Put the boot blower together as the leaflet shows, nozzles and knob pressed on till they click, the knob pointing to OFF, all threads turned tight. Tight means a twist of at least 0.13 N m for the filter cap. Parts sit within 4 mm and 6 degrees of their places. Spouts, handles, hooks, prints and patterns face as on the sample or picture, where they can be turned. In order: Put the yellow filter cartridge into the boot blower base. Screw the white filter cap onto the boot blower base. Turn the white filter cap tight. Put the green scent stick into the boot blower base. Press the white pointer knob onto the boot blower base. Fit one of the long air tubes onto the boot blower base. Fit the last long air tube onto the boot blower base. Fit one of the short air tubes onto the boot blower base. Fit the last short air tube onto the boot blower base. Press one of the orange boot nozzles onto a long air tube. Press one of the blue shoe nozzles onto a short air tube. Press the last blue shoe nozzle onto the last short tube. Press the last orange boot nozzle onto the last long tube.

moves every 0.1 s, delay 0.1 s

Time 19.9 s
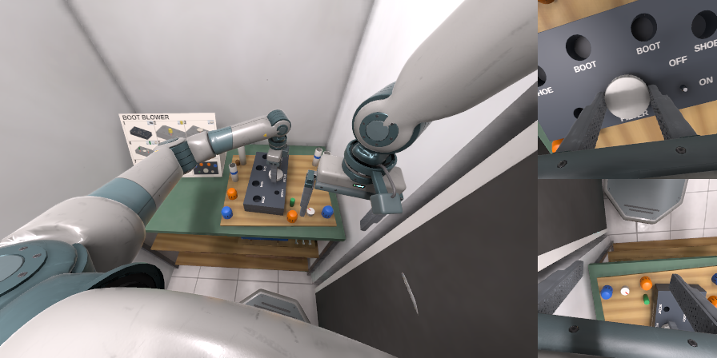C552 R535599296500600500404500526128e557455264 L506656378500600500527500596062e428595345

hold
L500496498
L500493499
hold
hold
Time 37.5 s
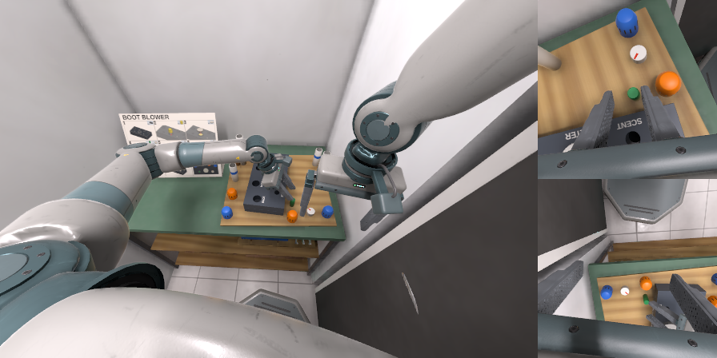C552 R535598296500600500404500526128e558455264 L522655351552585495479507402041e404596339

hold
hold
hold
hold
L504511498
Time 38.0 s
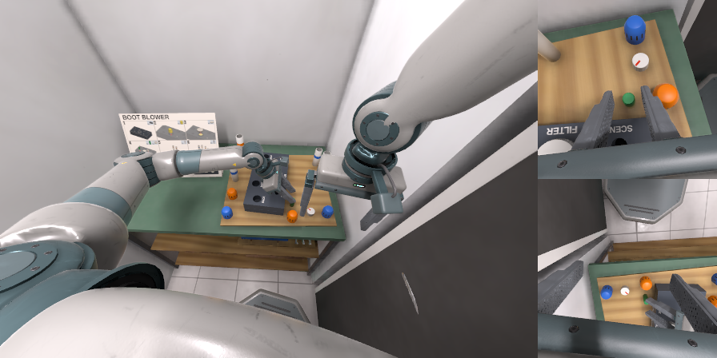C552 R535598296500600500404500526128e558455264 L523657350557582495491500400041e402600336

L508521498501501500500e509509499
L509523498e510510499
L507515499501500500500
L503507499
hold
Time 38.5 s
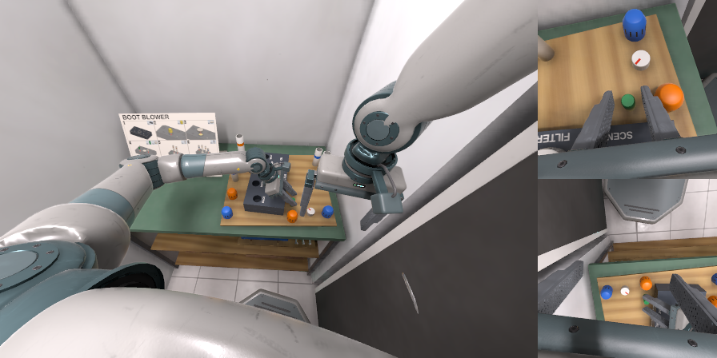C552 R535598296500600500404500526128e558455264 L525663350557582494490500400041e404602335

hold
hold
L501499499500500500476
hold
hold
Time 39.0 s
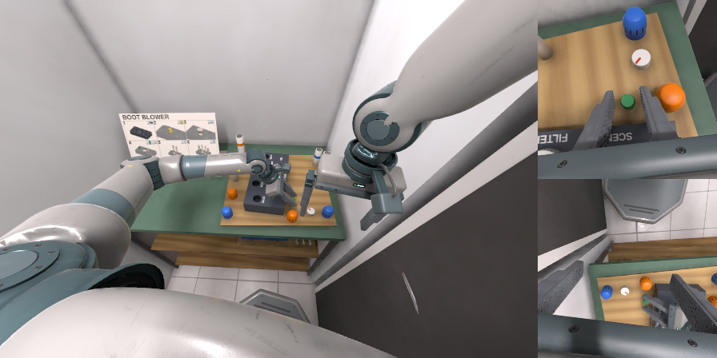C552 R535598296500600500404500526128e558455264 L525664350557582495491500400023e404603335

hold
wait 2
L500491498
L500481498500499500500
L500469499500496500500
L500461500500492500500
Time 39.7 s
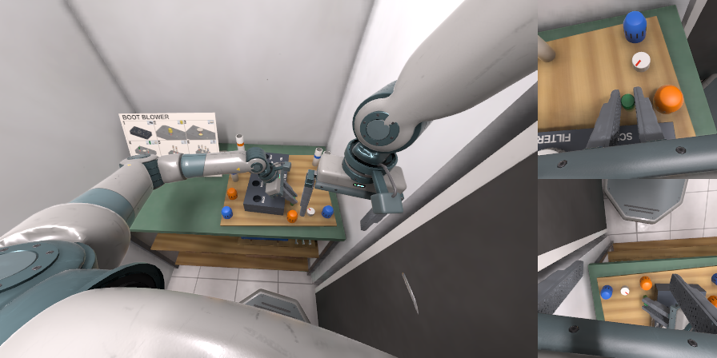C552 R535598296500600500404500526128e558455264 L525661350557582495491500400020e404602336

L499451502500489500500
L496446503500488500500
L482450507500488500500
L467459512500488500500e469475497
L456475515500488500500
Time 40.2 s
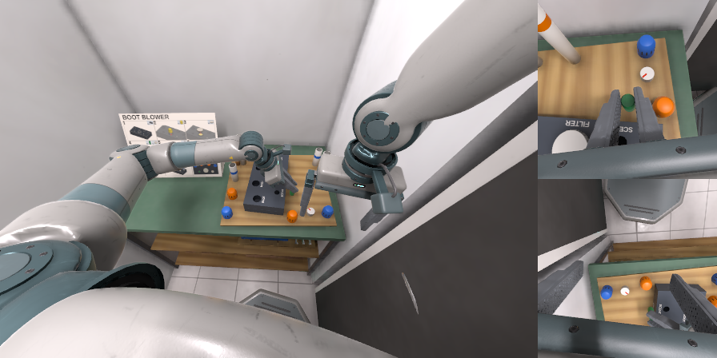C552 R535598296500600500404500526128e558455264 L522642352557582504507500400020e401595338

L456489515500488500500
L469508510500488500500
L484522506500489500500
L495528502500492500500
L500525500
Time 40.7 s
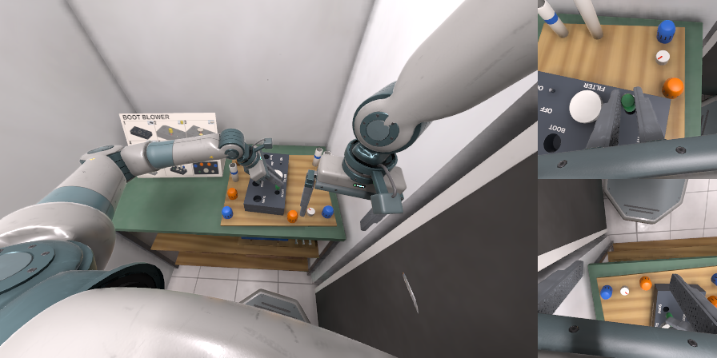C552 R535598296500600500404500526128e558455264 L509642357556582513523500403020e389592333

L501516499
hold
hold
hold
hold
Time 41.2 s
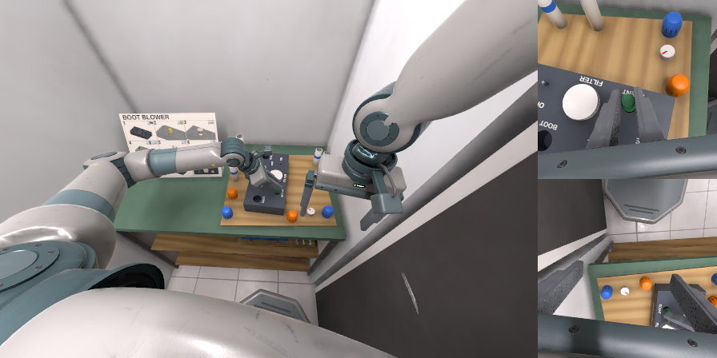C552 R535599296500600500404500526128e558455264 L509647357556582515526500403020e388596331

hold
L500500499
L500500500500500499500
L500503500
L500504499
L501506499
L501506499
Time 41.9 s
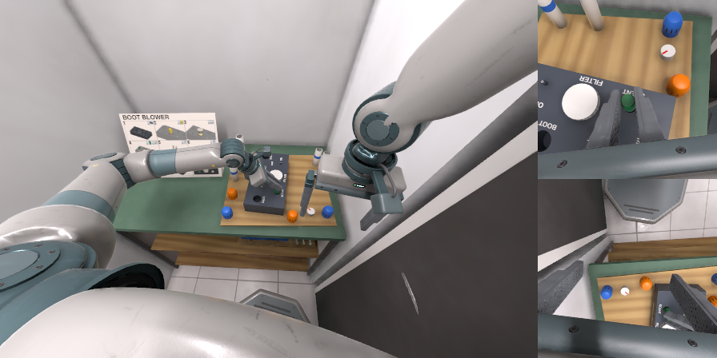C552 R535599296500600500404500526128e558455264 L509648357556581515526500403020e388596330

L501507499
L501507499
L500507498
L500506498
L500506498
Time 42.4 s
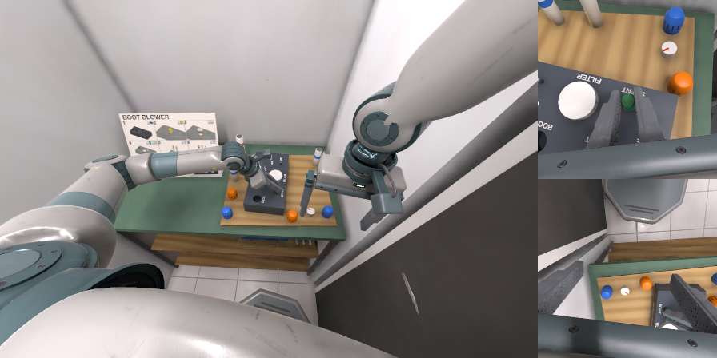C552 R535599296500600500404500526128e558455264 L509652357556581515526500403020e388598330

L501506499
L501507499
L501507499
L500507499
L500506499
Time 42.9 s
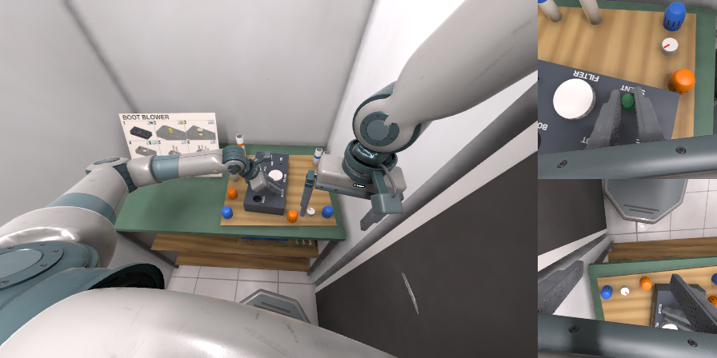C552 R535599296500600500404500526128e558455264 L509655357556581515526500403020e388599329

L500505499
L501503499
hold
hold
hold
L501499499500500500513
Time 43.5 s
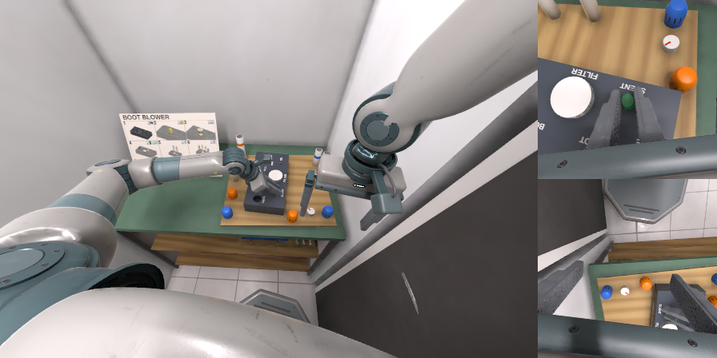C552 R535599296500600500404500526128e558455264 L509656358556581515526500403020e388600328

hold
hold
hold
hold
hold
hold
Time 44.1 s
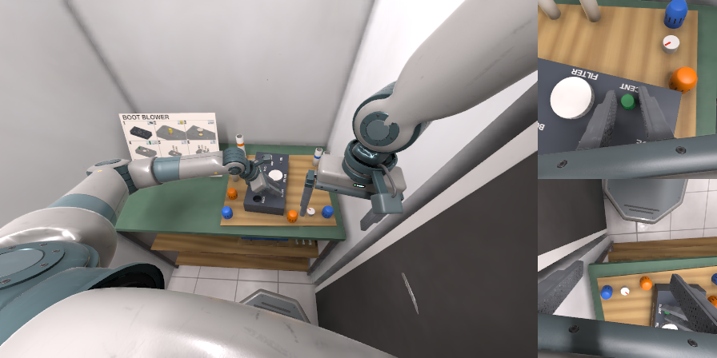C552 R535598296500600500404500526128e558455264 L509656357556581515526500403033e388600328

L498491498e497492503
L495481497500499501500
L494467497500498501500
L498461496500497501500
L513470491500496500500
L531486485500495500520
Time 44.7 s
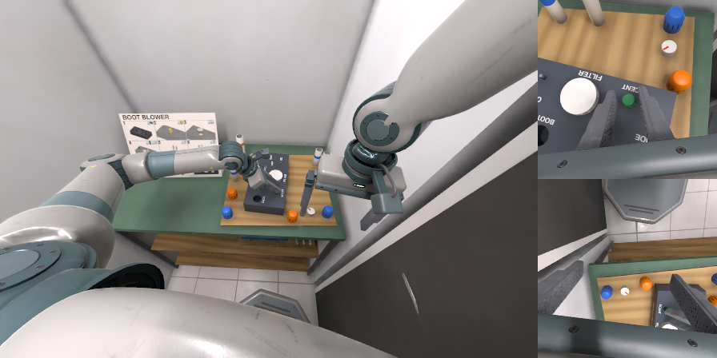C552 R535598296500600500404500526128e558455264 L507648357556582516527500404033e386595330

L545506479500495500500
L553520476500495501500e553532510
L555529474500495501500e557536505
L555531474500495500500e558536501
L551530475500495500500
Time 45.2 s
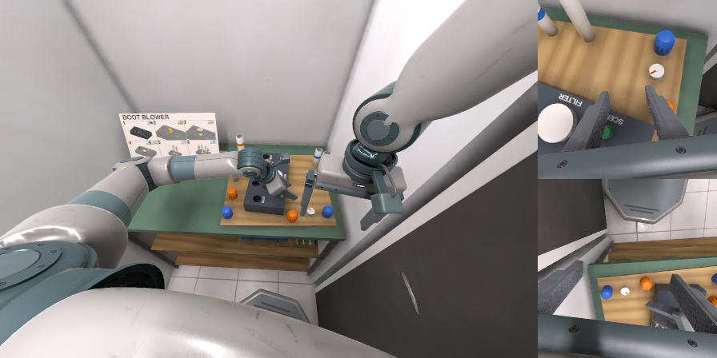C552 R535598296500600500404500526128e558455264 L523650349554582519534500406053e403604334

L545528478501495500500
L536526482501495500500
L525525488501495500500
L514518492
L506509496500498500500
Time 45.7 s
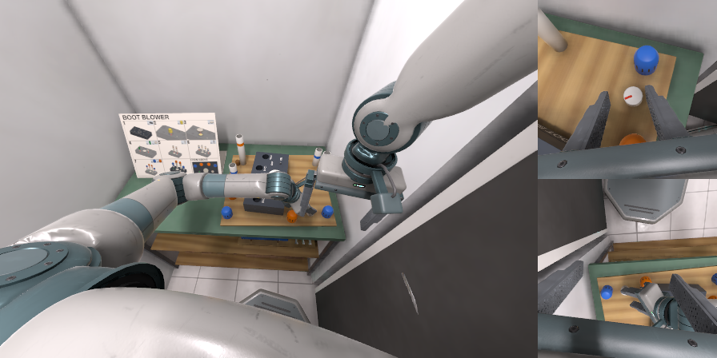C552 R535598296500600500404500526128e557455264 L541662341552582523541500409053e422617331

hold
hold
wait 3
L499499500
hold
hold
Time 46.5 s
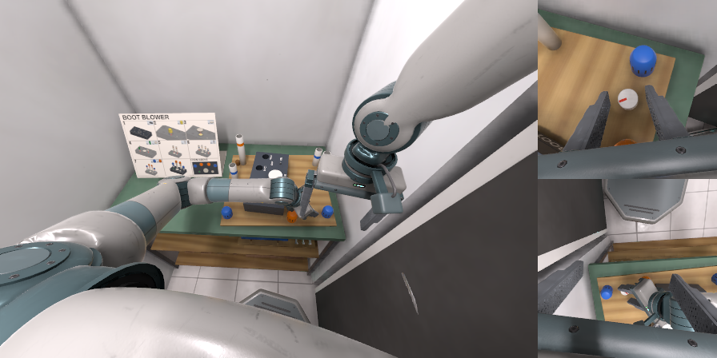C552 R535598296500600500404500526128e558455264 L542665340552582524542500409053e423619330

hold
L504511501
L507521502
L507523502
L505516501
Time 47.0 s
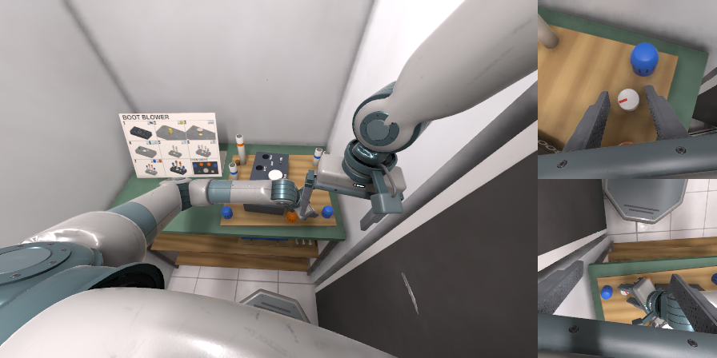C552 R535598296500600500404500526128e558455264 L543669341552582524542500409053e424620329

hold
L501503499
hold
hold
L500499499500500500468
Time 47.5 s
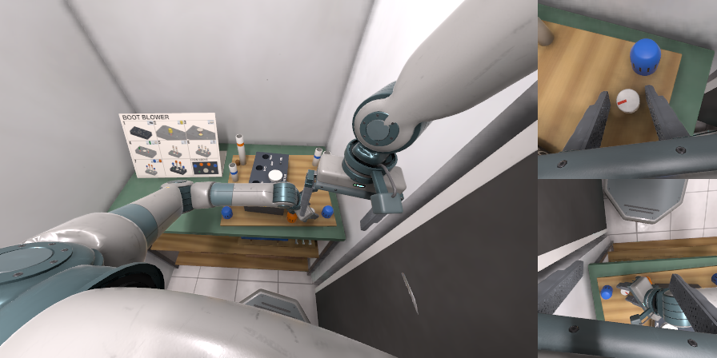C552 R535598296500600500404500526128e558455264 L544672342552582524542500409053e425622328

hold
hold
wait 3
L501490499
L500480501e501490509
L495471511501495500500e499487511
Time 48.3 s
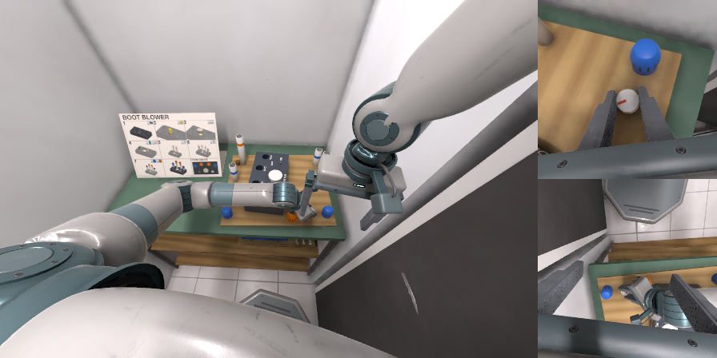C552 R535598296500600500404500526128e558455264 L544671341552582524542500409032e425622328

L488469523500489500500
L480470539500484500500
L473471550500482500500
L469472557500481500500
L468472560501481500500
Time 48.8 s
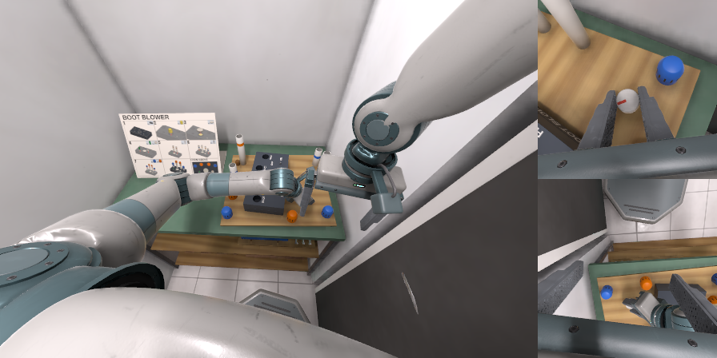C552 R535598296500600500404500526128e558455264 L539660352548582531555500416032e423617332

L467472561501481500500
L468472561501481500500
L467471561500481500500e493478513
L467472560500481500500e495478513
L467474560501481500500e497479512
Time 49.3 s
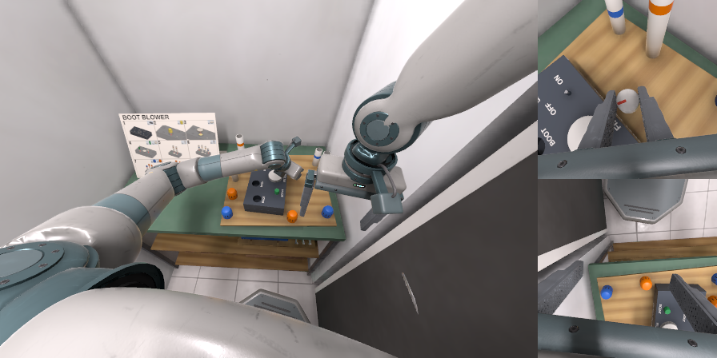C552 R535598296500600500404500526128e558455264 L526649378538582543575500434032e418609336

L469480555501481500500
L476498543501481500500
L484517527500482500500
L492527512501487501500
L497526504
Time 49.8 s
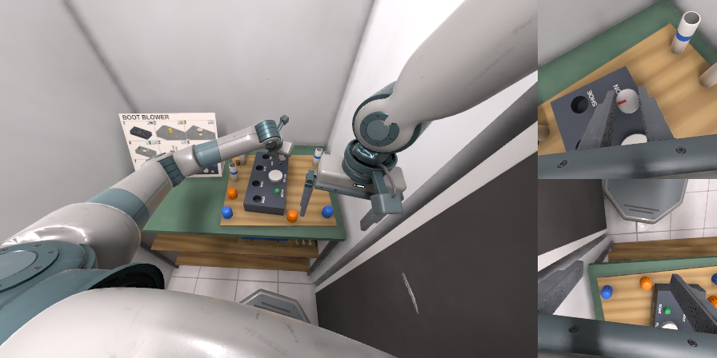C552 R535598296500600500404500526128e558455264 L514644399525582551590499457032e418605339

L499517500501497500500
L500508499500499500500
hold
hold
hold
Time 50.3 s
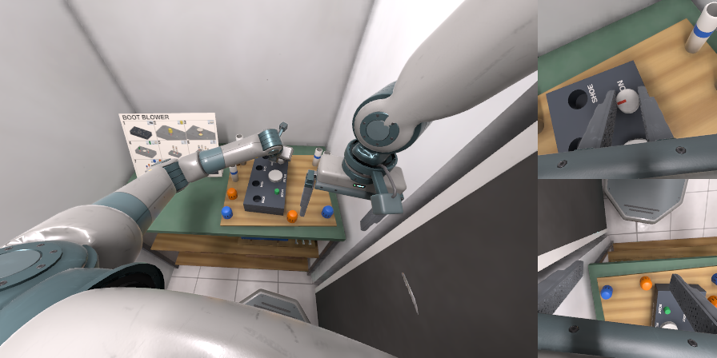C552 R535598296500600500404500526128e558455264 L513652400521582553593500463032e419608337

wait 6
L500500498
L500502498
L499504499
L500505499
L500506499
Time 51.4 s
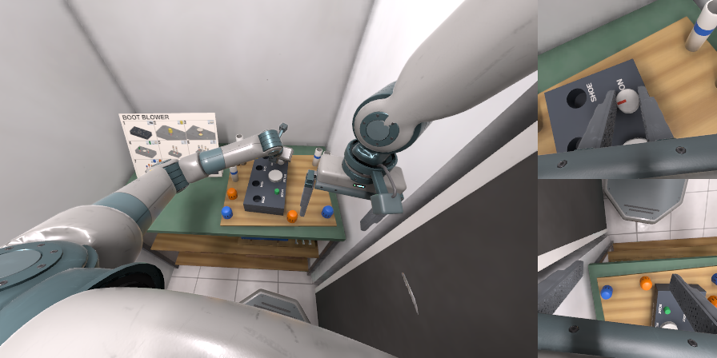C552 R535598296500600500404500526128e558455264 L513653400521582553593500463032e419609337

L501506499
L500506499
L500506499499500500500
L500507499
L501507499
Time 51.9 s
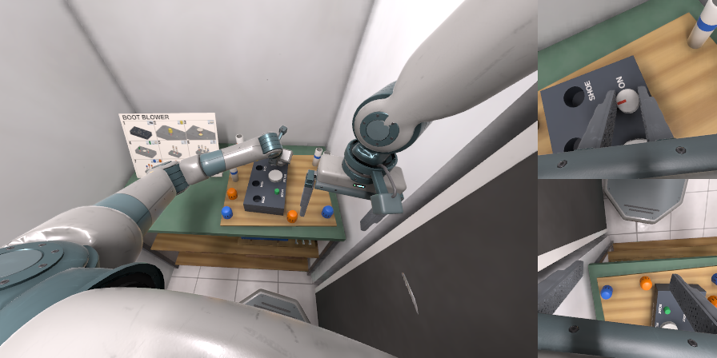C552 R535598296500600500404500526128e558455264 L513656400521582553593500463032e419610336

L501508498
L500510498
L500513498498500501500
L500514498
hold
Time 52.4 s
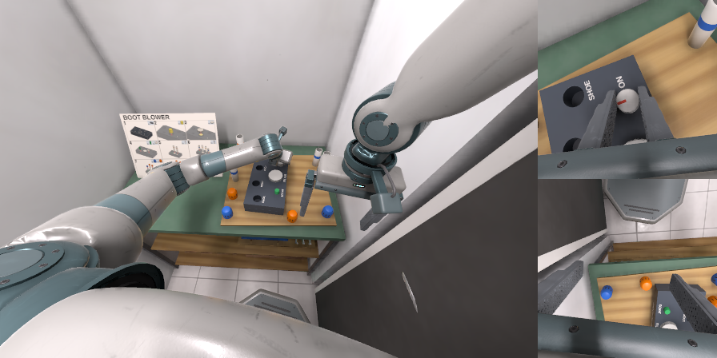C552 R535599296500600500404500526128e558456265 L513656401521582553593500463032e420611336

hold
hold
L501506498499500500500
L501500498500500500500
L501499498
L501499498500500499513
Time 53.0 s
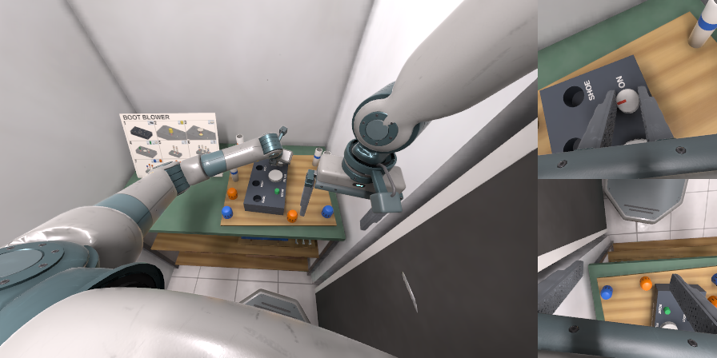C552 R535599296500600500404500526128e558456265 L513656401521582553593500463032e420610336

hold
hold
hold
hold
hold
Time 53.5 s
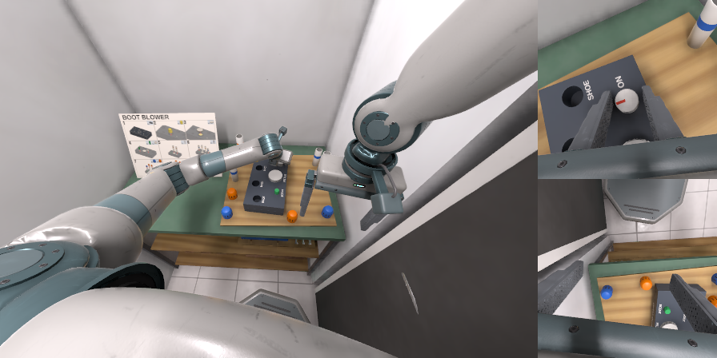C552 R535598296500600500404500526128e558455264 L513656400522582553593500463045e419610335

L499490497
L498481495500500501500
L503469492501504501500
L511463490501507500500
L527462487501510500500
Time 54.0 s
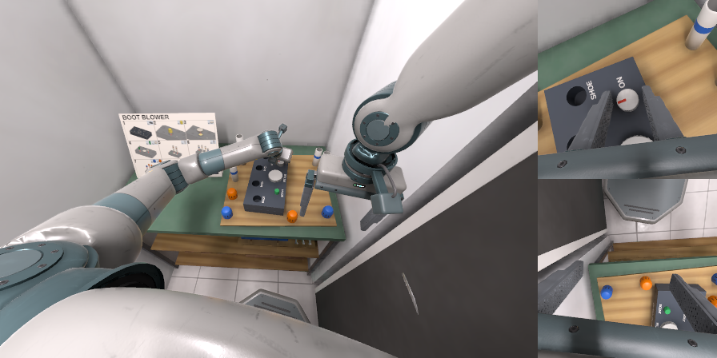C552 R535598296500600500404500526128e558455264 L513651399522582553593500462045e419609336

L543464484501511500509
L555465482501512500500e537484516
L561466480501512500500e543483516
L562466480501512499500
L561466480501512499500
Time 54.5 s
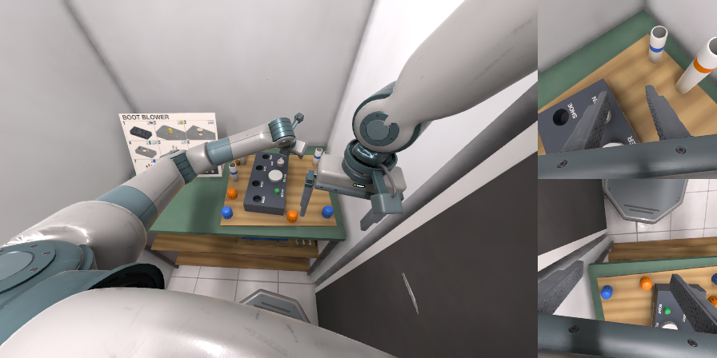C552 R535598296500600500404500526128e558455264 L529637393530581550586501448054e429602342

L557468481501512499500
L552472482501512499500
L542483485501512499500
L532493489500511499500
L519499493500508500500
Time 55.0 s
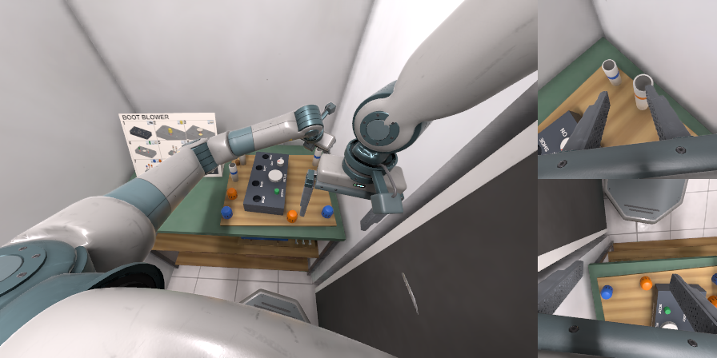C552 R534598296500600500404500526128e557455264 L552625386539580545575500434054e445596346

hold
hold
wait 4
L499500499
hold
hold
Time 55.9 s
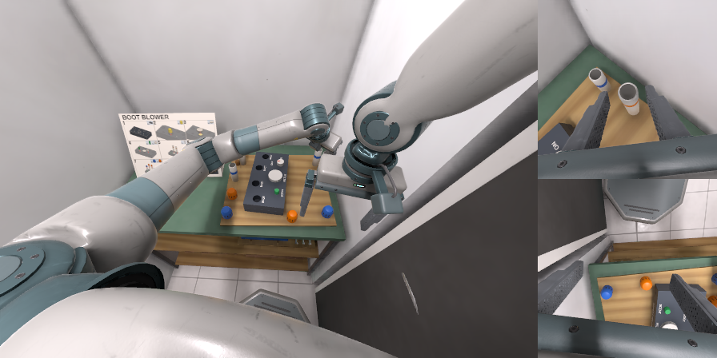C552 R534598296500600500404500526128e557455264 L557625384542580542571500429054e448595346

L499499499
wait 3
L504513502500501499500
L508526504
L510536506
L509534507
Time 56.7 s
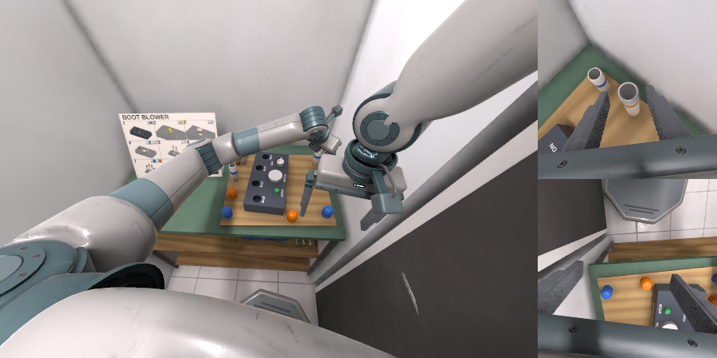C552 R534598296500600500404500526128e558455264 L558629385543580542570500429054e448597345

L506526505
L504516502
L502507500
hold
hold
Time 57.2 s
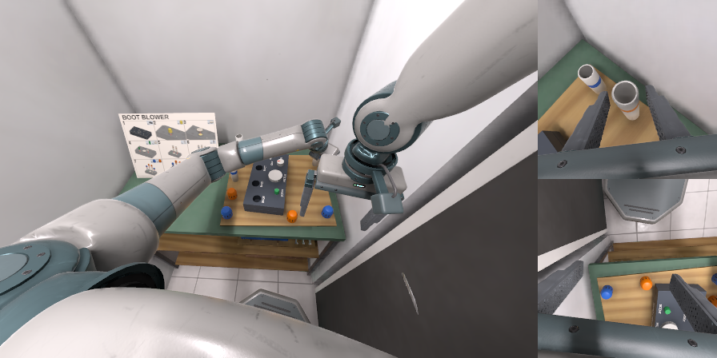C552 R534598296500600500404500526128e557455264 L560639387543580542570500429054e450602343

hold
L500499500500500500471
hold
hold
hold
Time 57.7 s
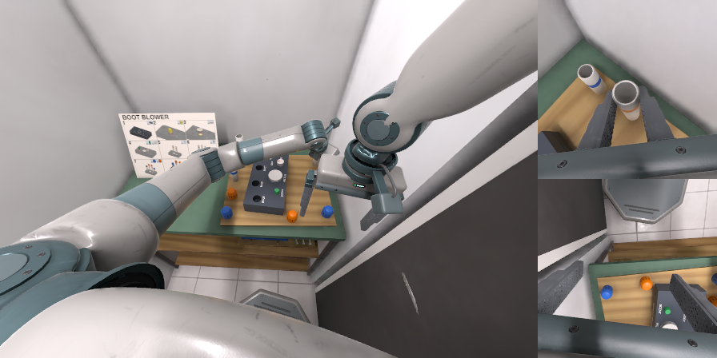C552 R534598296500600500404500526128e557455264 L560639387543580542570500429032e450602342

hold
L500499498501500500492
hold
hold
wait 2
L499489500
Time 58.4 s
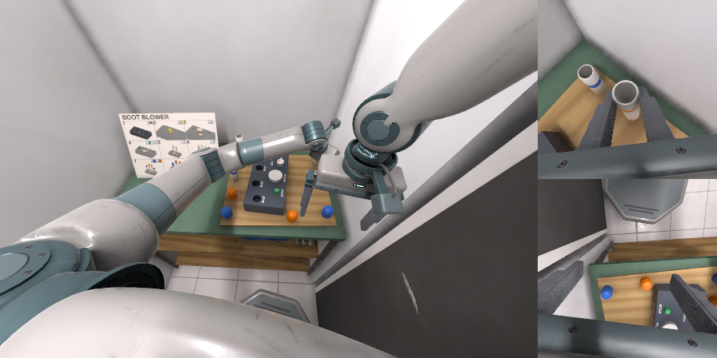C552 R534598296500600500404500526128e557455264 L560639387543580543570500429032e450602342

L499478500499500500500
L499464500
L497455499
L489450496
L476450493
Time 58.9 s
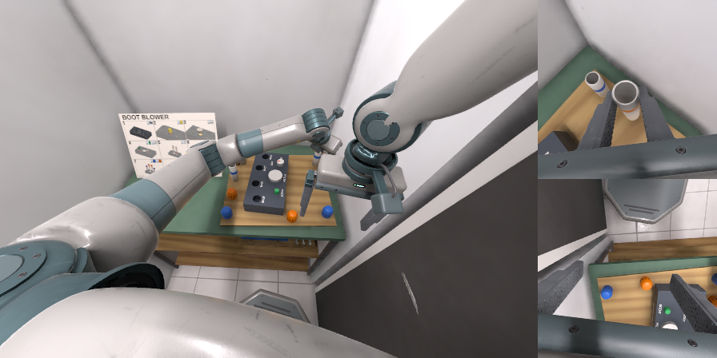C552 R534598296500600500404500526128e557455264 L560628387543580542570500429032e450597345

L458462489
L443475486
L434486484
L430490483
L430492483
